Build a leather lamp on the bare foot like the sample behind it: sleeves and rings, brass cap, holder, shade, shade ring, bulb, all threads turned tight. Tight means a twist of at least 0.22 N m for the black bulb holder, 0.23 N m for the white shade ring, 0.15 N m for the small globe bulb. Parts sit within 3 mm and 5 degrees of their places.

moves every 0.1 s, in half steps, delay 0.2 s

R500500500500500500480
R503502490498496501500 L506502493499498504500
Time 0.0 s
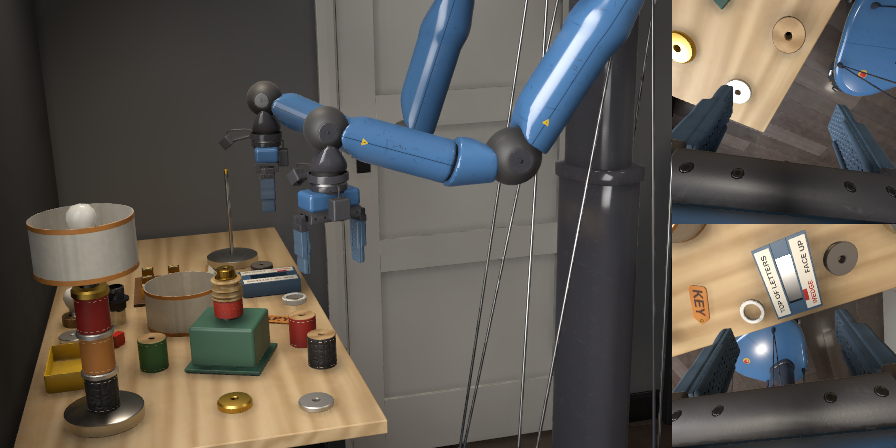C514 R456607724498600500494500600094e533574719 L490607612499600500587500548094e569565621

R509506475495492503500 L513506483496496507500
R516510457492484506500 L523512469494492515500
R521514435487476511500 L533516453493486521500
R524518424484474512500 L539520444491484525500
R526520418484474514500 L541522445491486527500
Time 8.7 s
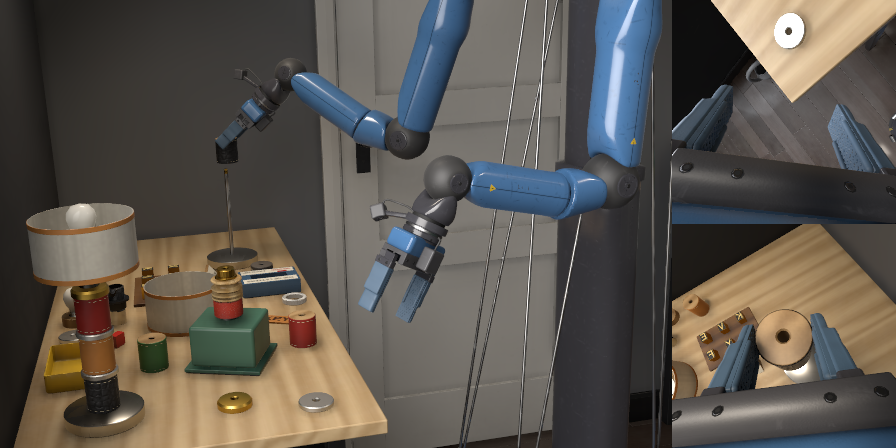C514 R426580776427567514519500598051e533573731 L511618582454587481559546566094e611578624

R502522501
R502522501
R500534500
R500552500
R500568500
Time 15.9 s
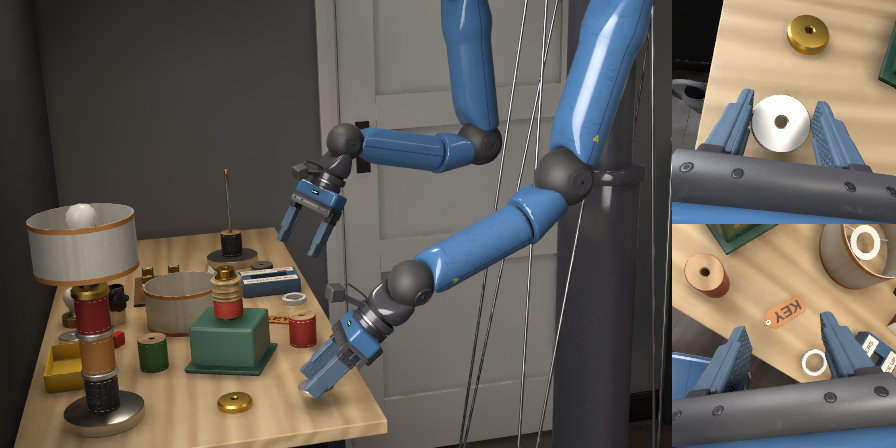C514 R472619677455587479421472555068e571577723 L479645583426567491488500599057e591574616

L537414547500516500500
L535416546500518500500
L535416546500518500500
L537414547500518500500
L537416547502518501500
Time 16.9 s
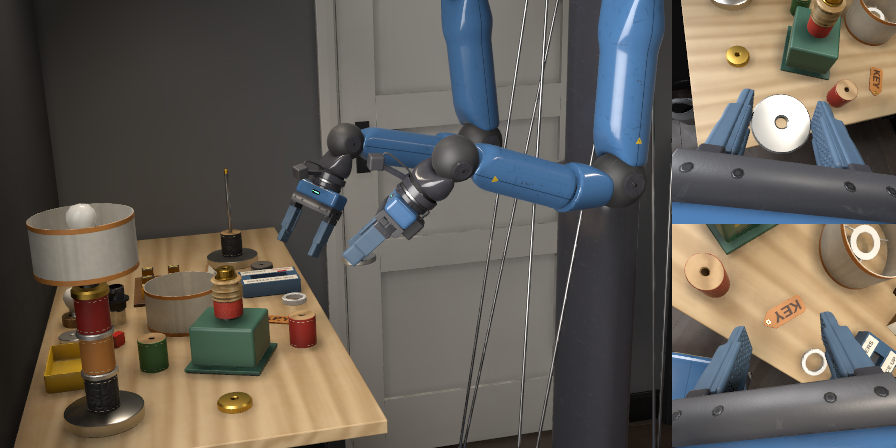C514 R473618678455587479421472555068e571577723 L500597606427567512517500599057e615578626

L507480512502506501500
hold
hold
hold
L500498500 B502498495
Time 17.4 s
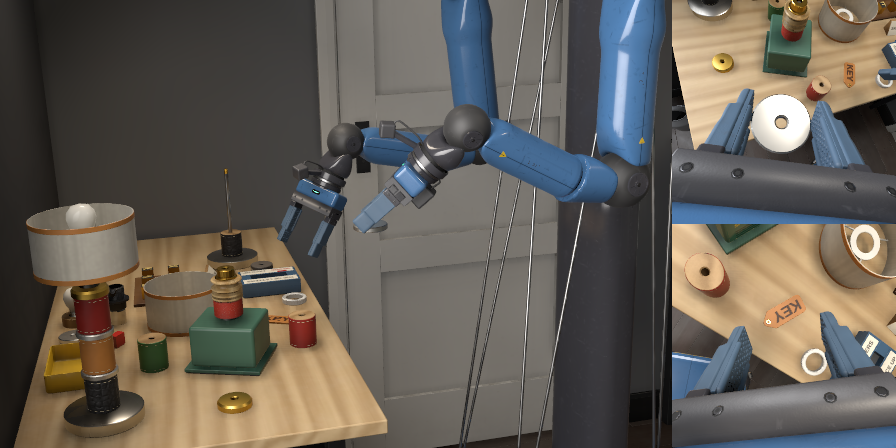C514 R473618678455587479421472555068e571577723 L504588612428567518524500597057e616578626

B507495486
B512492476
B516489467
B520485458
B524482450
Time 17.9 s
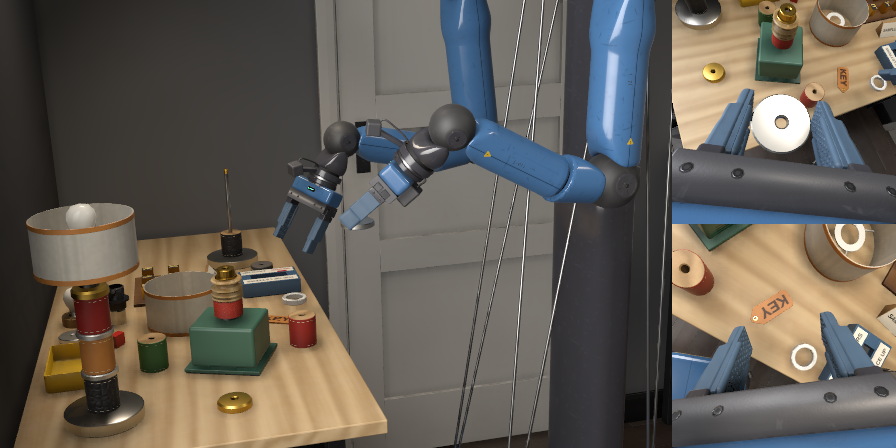C514 R469618685453587482425472559068e570577724 L497588617429567522530500596057e611578626

B527480443
B529477437
B531475431
R499500502 B533474427
B535473424
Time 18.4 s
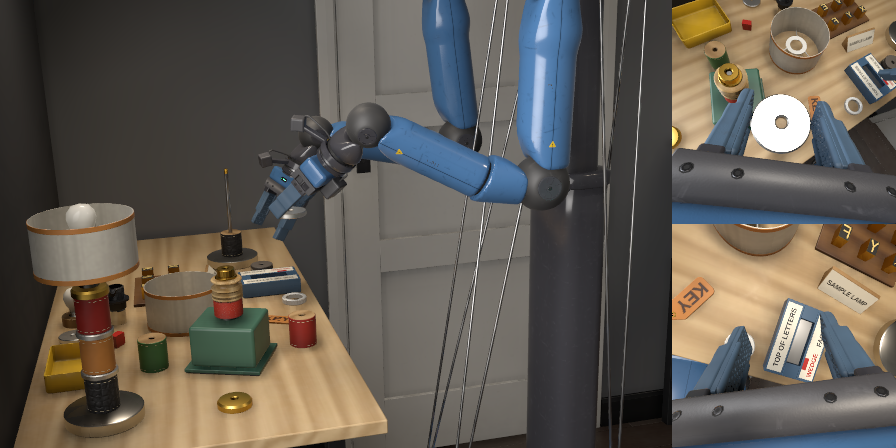C514 R454618716451587492439472574068e562577733 L466588644435567537550500587057e582578628

B536472423
B536471422
L501498502 B535472422
B534473424
B533474428
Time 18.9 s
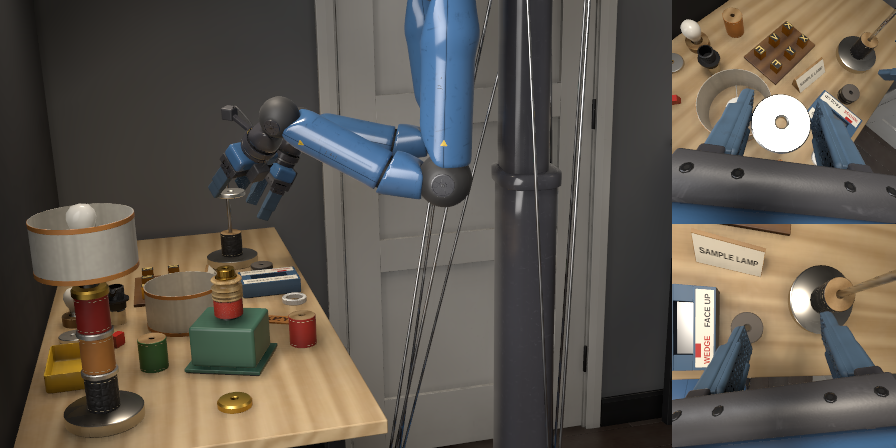C514 R445619763451587507464472589068e554577747 L436588691449567554573500568057e543578641

B531475432
B528478438
B526480444
B523483452
B519486460
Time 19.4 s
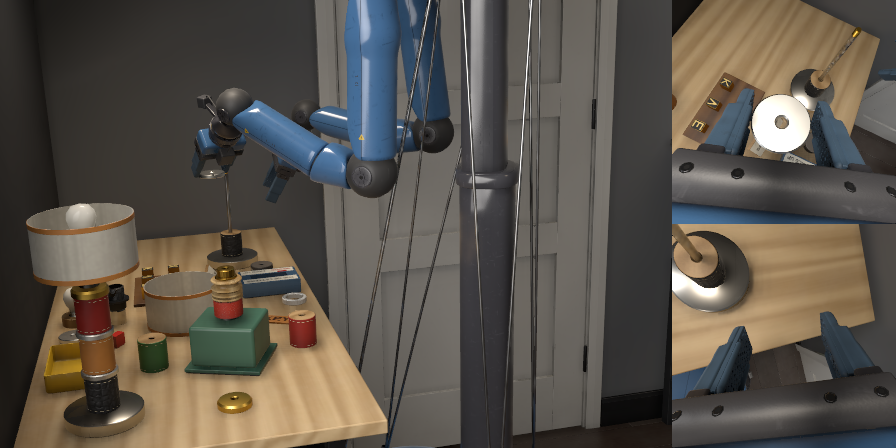C514 R451619806454587520488472595068e551577762 L423588739465567566588500547057e511578663

B514490468
B510493477
B506496487
hold
hold
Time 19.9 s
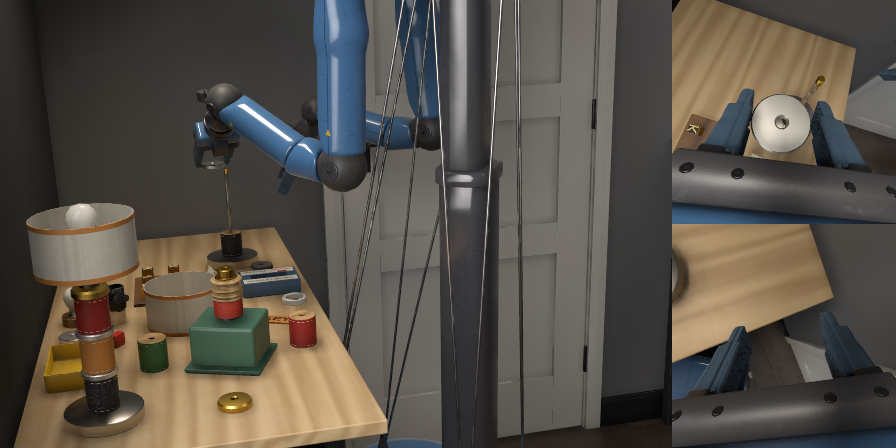C514 R457619826457587525501472596068e551577770 L421588763474567569594500535057e497578677

L506498518 B500500500
L511500544
L514502566500502500500
L514502574
L513506568500502500500
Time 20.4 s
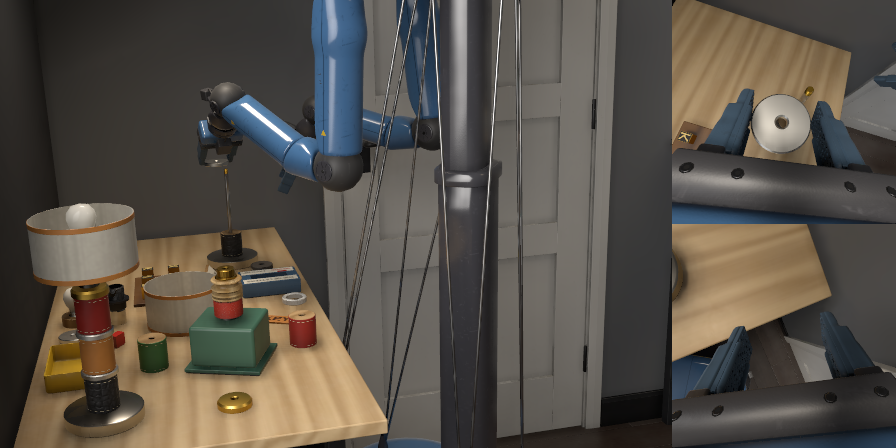C514 R458618825457587526501472596068e551577770 L423588769474567570594500534057e495578679

L513512553500502500500
L509520529
L504524509
L501524498
L501526498
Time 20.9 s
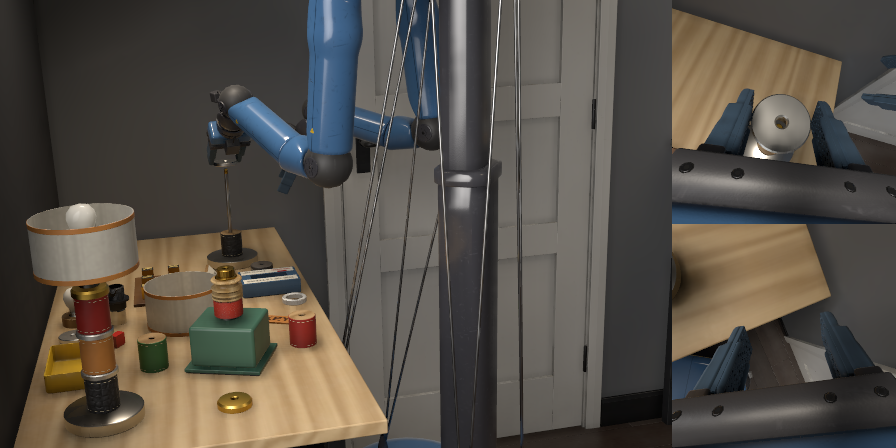C514 R458618826457587526501472596068e551577770 L426592784476567570594500533057e490577685

L500544500
L502568501
L501578502
L501584502
L501588502
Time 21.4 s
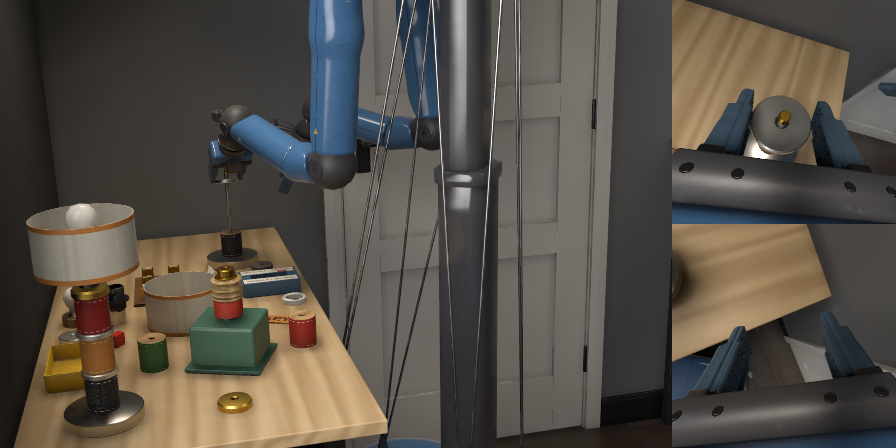C514 R458618826457587526501472596068e551577770 L426607783475567570594500533057e493578683

L501586502
L501580502
L501572502
L501552502
L501530502500500500515
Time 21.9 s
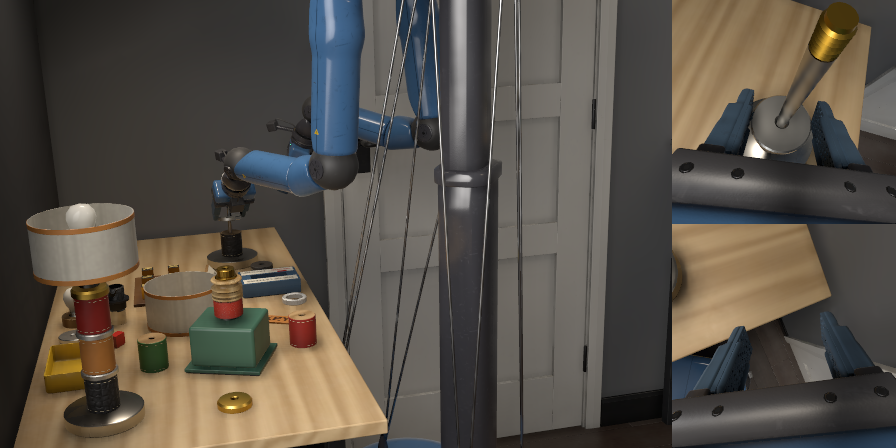C514 R458618826457587526501472596068e551577770 L426628783475567570594500533057e493578682

L501512502
L501504502
hold
hold
hold
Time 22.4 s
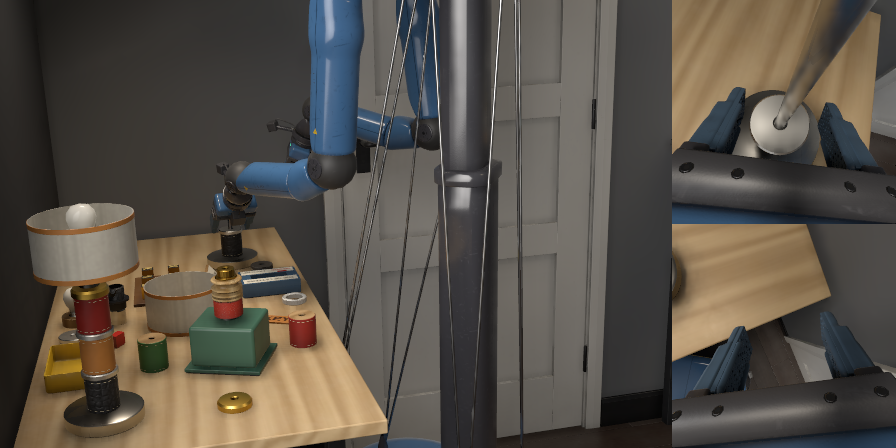C514 R458618826457587526501472596068e551577770 L426634783475567570594500533072e492578683

hold
hold
L506484485
L508470469500500500503
L502464451499498498500
L488466437495494495500
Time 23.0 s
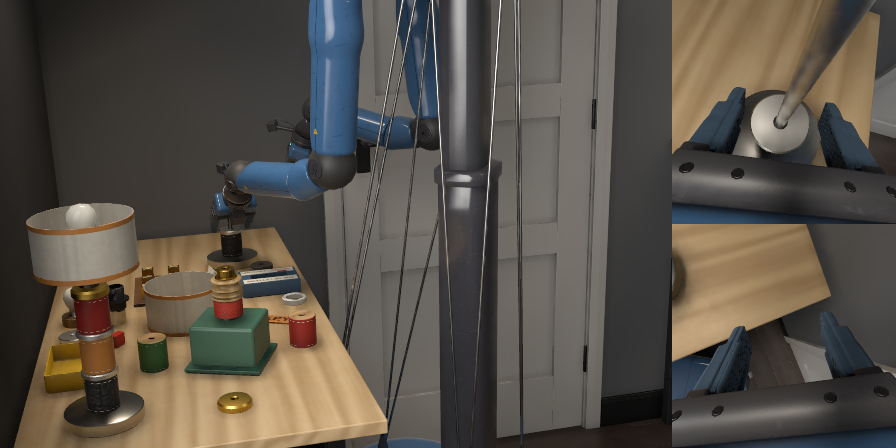C514 R458618826457587526501472596068e551577770 L426633782475567570594500533072e493578682

L458482431494486492500
L431498430490480491500
L421506432488478491500
L419508431490478491500
L419508431490478491500
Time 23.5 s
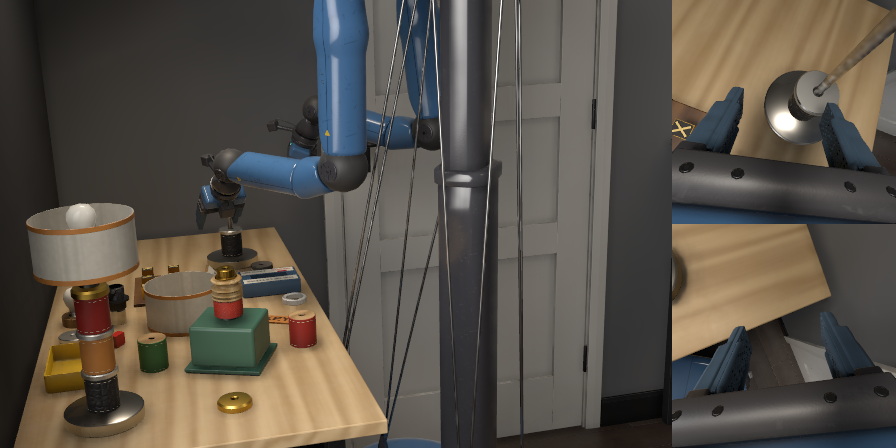C514 R458618826457587526501472596068e551577770 L418626765473572564591497542075e497578678

L419508429490476491500
L422508428489476493500
L421506430489476493500
L419506429491476494500
L419506429491476496500
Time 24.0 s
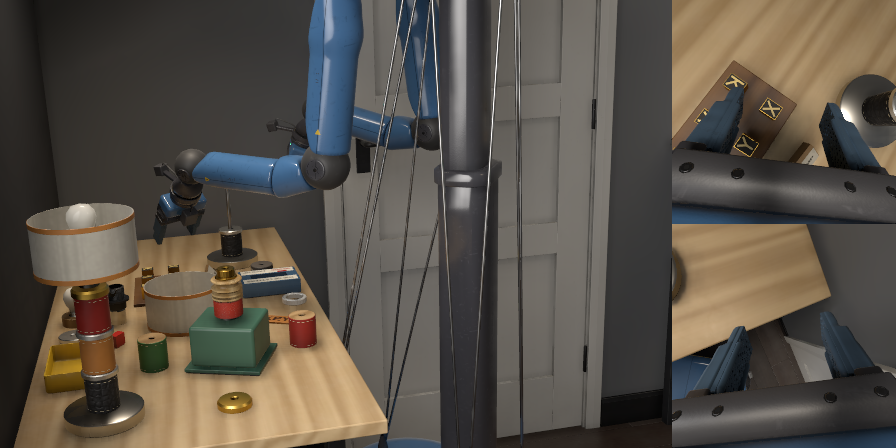C514 R458618826457587526501472596068e551577770 L396629746467580551579494561075e488577682

L419506429490474497500
L421504432490474497500
L423504430490476497500
L426504433492476498500
L441504447494480498500
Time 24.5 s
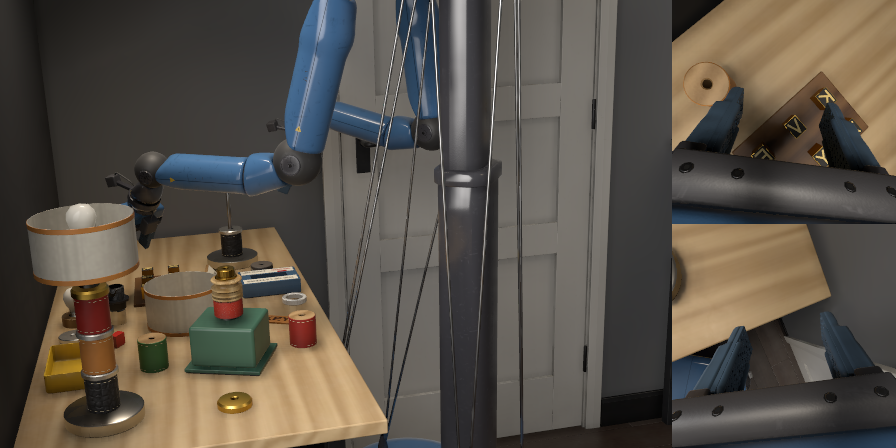C514 R458618826457587526501472596068e551577770 L373630726460585535562497578075e473575685

L460502465496486501500
L480500482
L495498495
hold
hold
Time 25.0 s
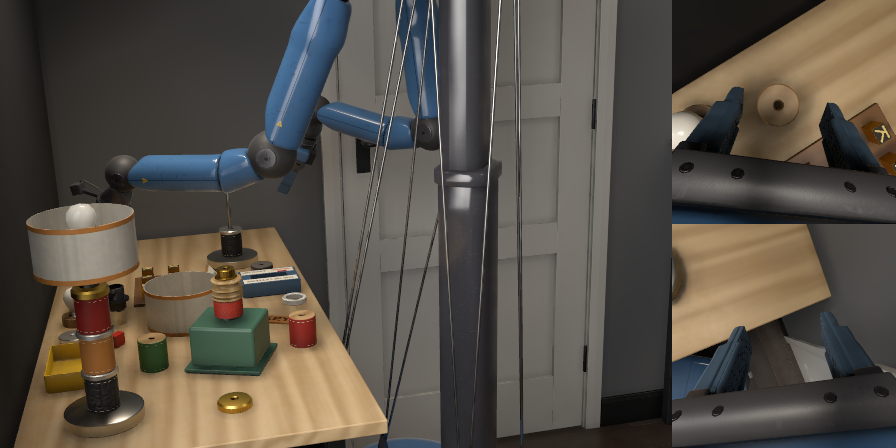C514 R458618826457587526501472596068e551577770 L359632714457587525550500587075e463571685

hold
hold
L498518499
L498538499
L496550501
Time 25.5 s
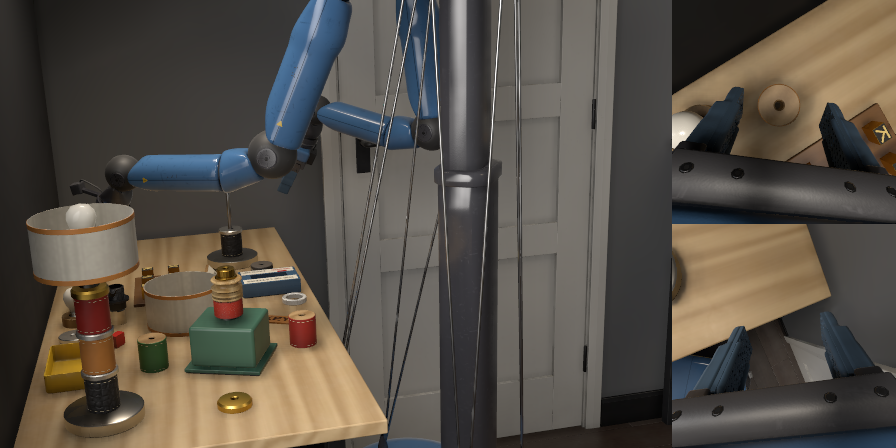C514 R458618826457587526501472596068e551577770 L359632714456586525550500587075e463571685

L491554504
L491544504
L495530503
L498514501
hold
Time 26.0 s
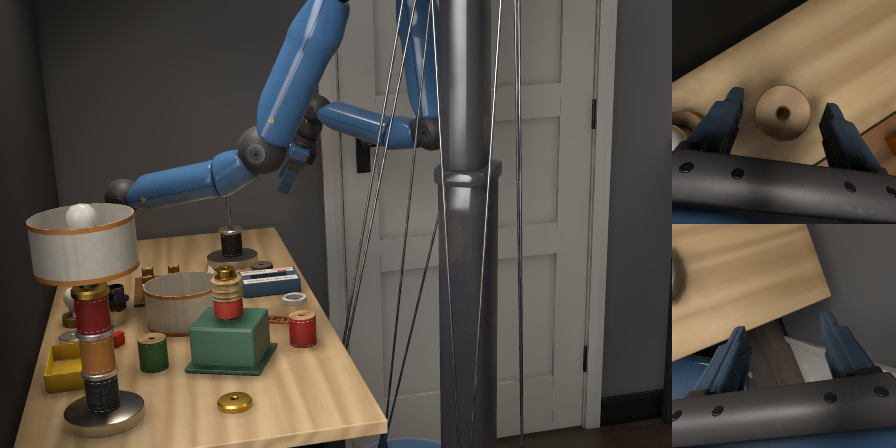C514 R458618826457587526501472596068e551577770 L357645714457587525550500587075e458569686

hold
L500498500500500500466
hold
hold
hold
hold
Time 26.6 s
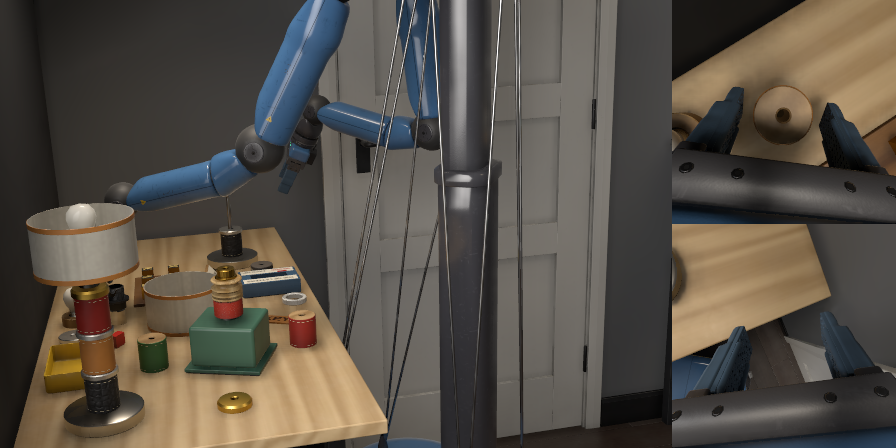C514 R458618826457587526501472596068e551577770 L357646715456587525550500587075e457568686

hold
hold
hold
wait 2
L502476501
L505452503
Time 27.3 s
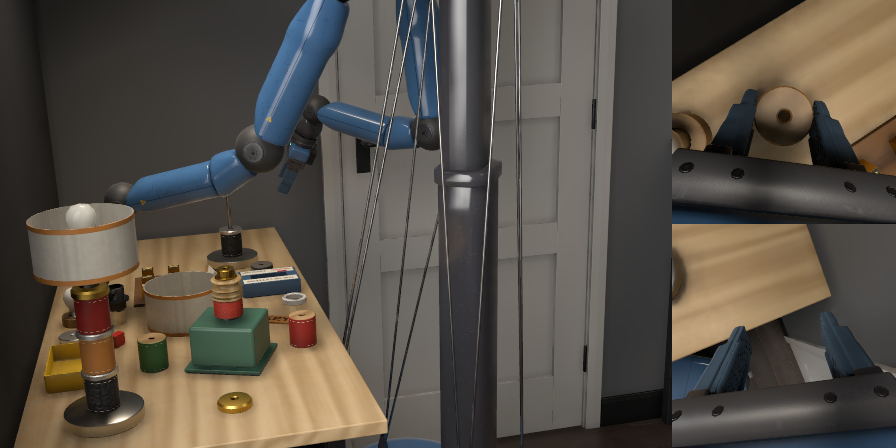C514 R458618826457587526501472596068e551577770 L357646715457587525550500587050e457568686

L520434518499506498500
L537424534499514498500
L551428549499520498500
L563436560499524498500
L568438565499526498500
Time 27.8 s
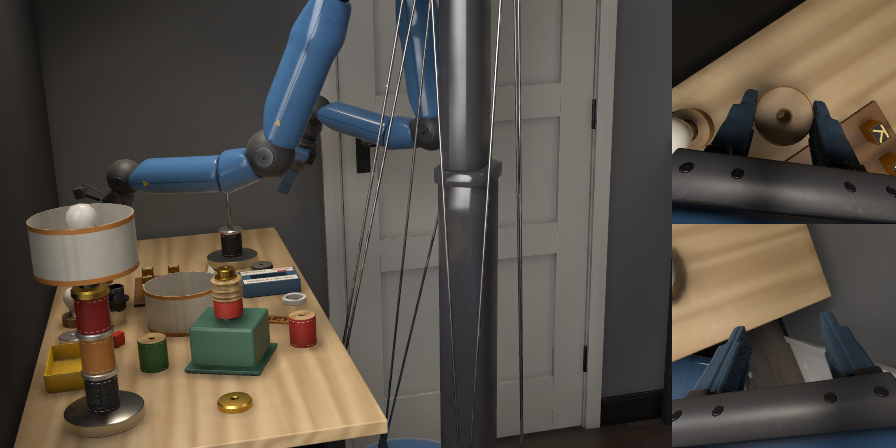C514 R458618826457587526501472596068e551577770 L361632718459587526554500584050e463571686

L568438565499528498500
L568438565499528498500
L570440566501528498500
L570440566501526498500
L570438566501526498500
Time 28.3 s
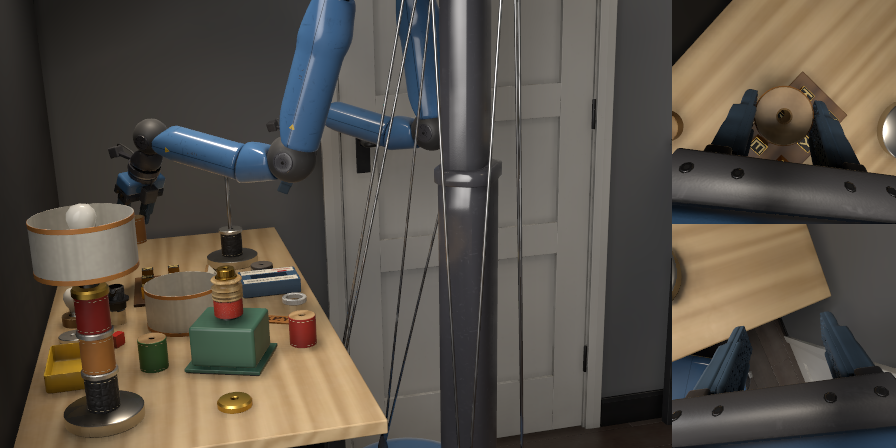C514 R458618826457587526501472596068e551577770 L379615735467588533572501569050e473574687

L570438566501528498500
L568438565502528499500
L568438565504526499500
L568438565504526501500
L568438565504526501500
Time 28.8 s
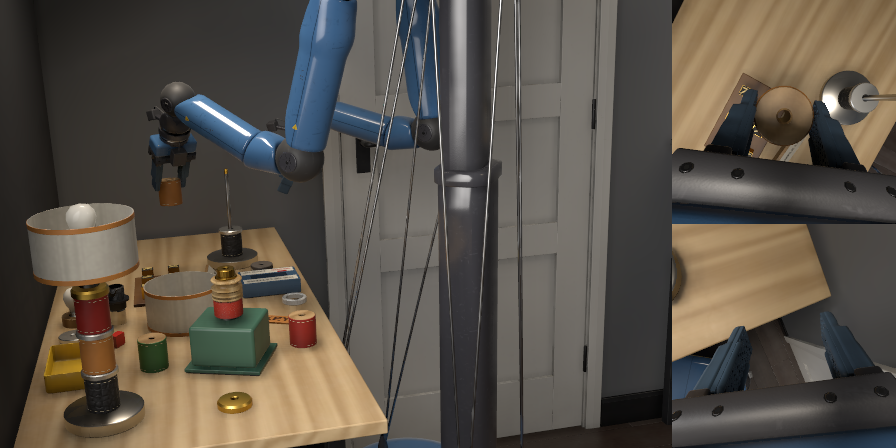C514 R458618826457587526501472596068e551577770 L399598753477588541587500549050e476575691

L565440560504526501500
L549452548502520501500
L535468534502514501500
L516484517
hold
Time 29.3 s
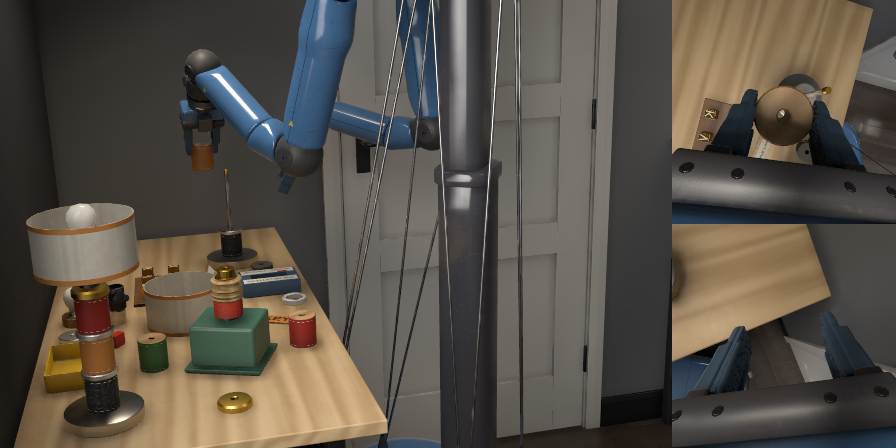C514 R458618826457587526501472596068e551577770 L416582768486587547596500528050e475574697

L500500500
hold
L503500503
L514500518
L526500534
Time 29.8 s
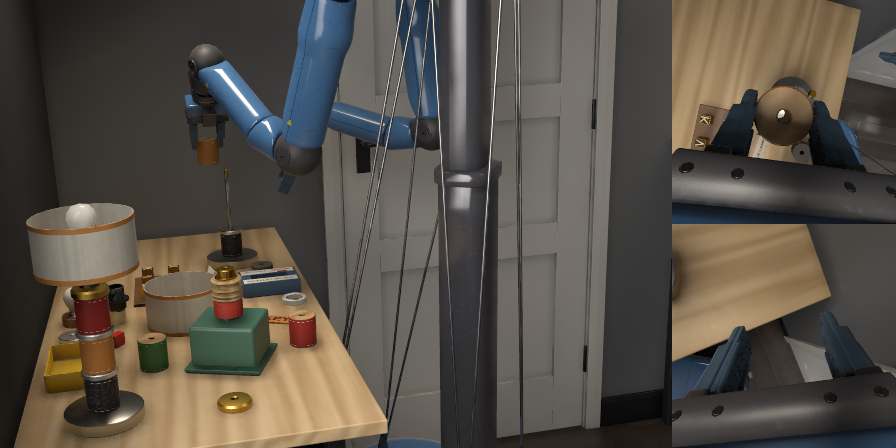C514 R458618826457587526501472596068e551577770 L418580771487587548597500525050e475573698

L534504544
L535510546
L523520531
L509528513
L501526502
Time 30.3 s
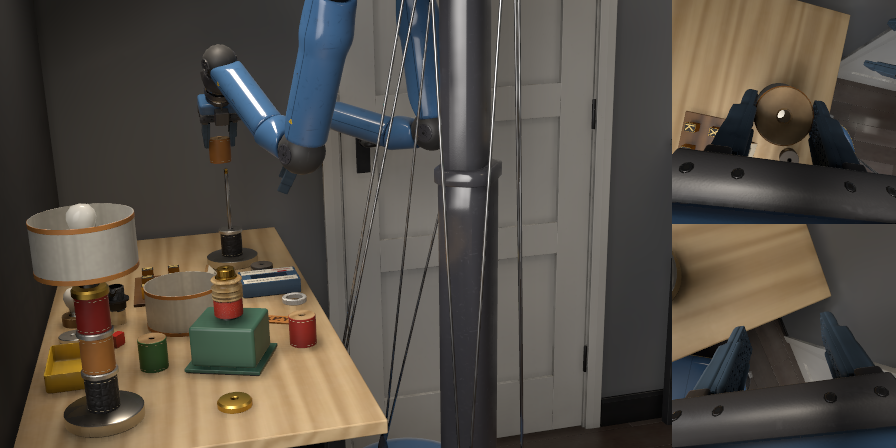C514 R458618826457587526501472596068e551577770 L425582780487587548597500525050e477573701

L501524498
L501534498
L500552500
L500568500
L500580500
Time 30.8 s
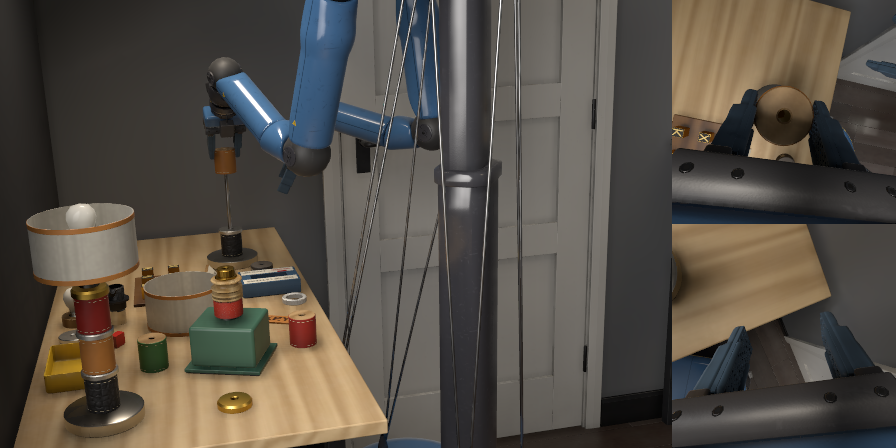C514 R458618826457587526501472596068e551577770 L426590781487587548597500525050e480574698

L501586498
L500584500
L500578500
L500568500
L500548500
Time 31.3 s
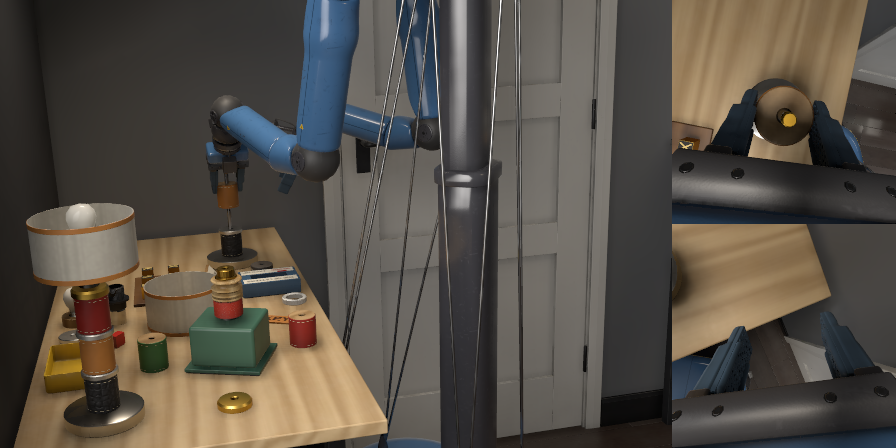C514 R458618826457587526501472596068e551577770 L426612781487587548597500525050e484576693

L500528500500500500517
L500512500
hold
hold
hold
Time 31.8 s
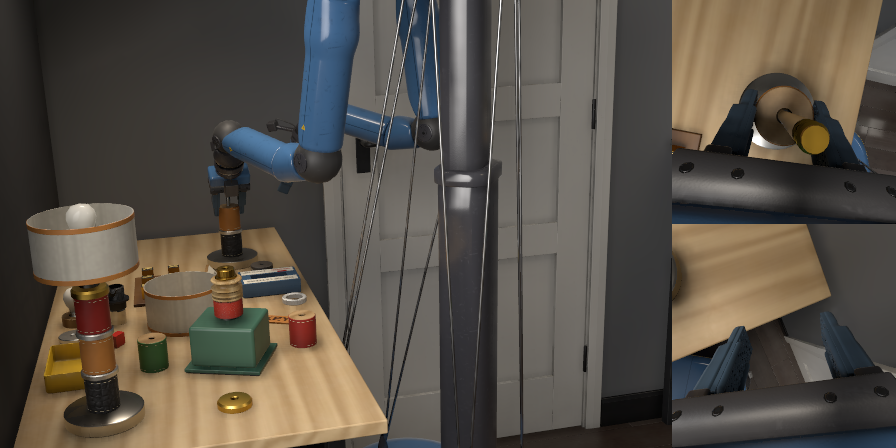C514 R458618826457587526501472596068e551577770 L426624781487587548597500525056e485576692

hold
L505480489
L504462476500500500510
L499454458500498500500
L489452441500494500500
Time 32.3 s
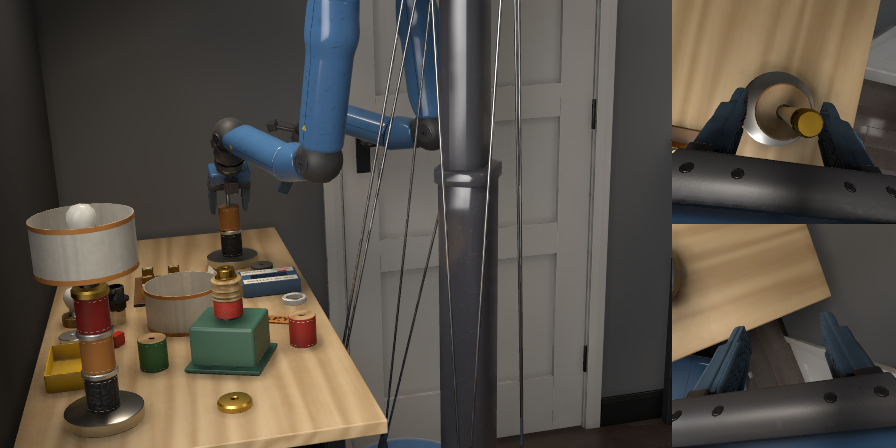C514 R458618826457587526501472596068e551577770 L427621780487587548597500525067e486576691

L470470424498490499500
L452494413498486499500
L443502411498482499500
L443504409498482499500
L445502409500482500500
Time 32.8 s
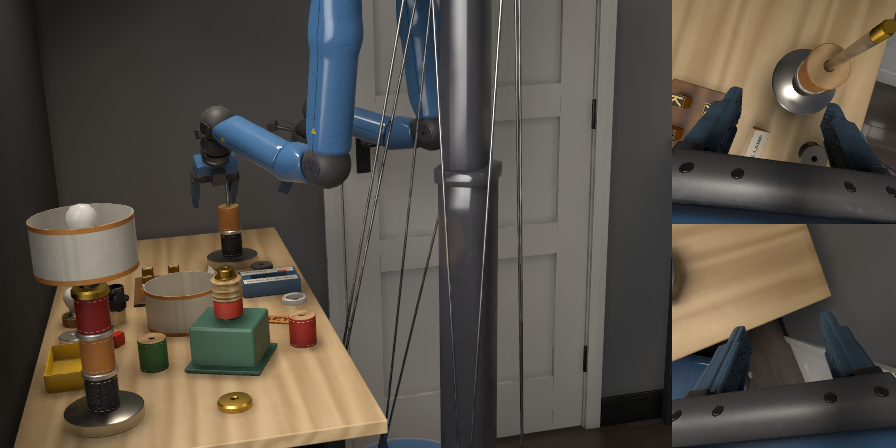C514 R458618826457587526501472596068e551577770 L419613760483587546594500534077e489577684

L445502409499482502500
L445502409499482502500
L445502409499482502500
L445504409499484502500
L443504409499484502500
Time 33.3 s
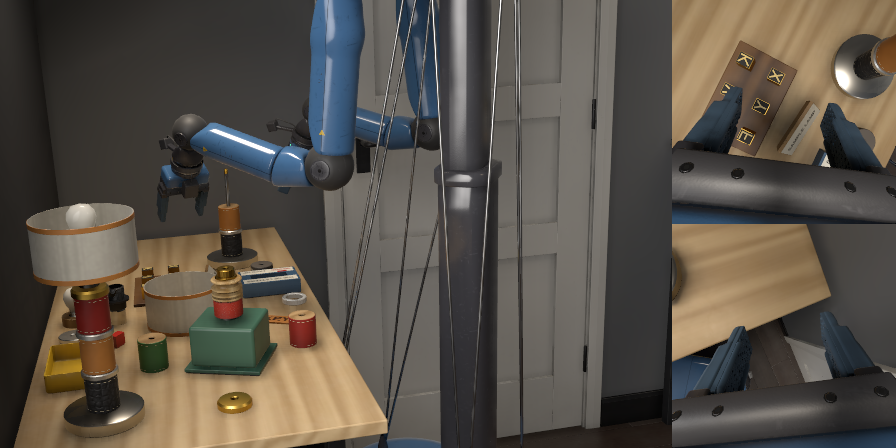C514 R458618826457587526501472596068e551577770 L403614735475587543587500549077e491578681

L443504409499482502500
L445506409500482500500
L445508409499482502500
L445510409499482502500
L445514411501482502500
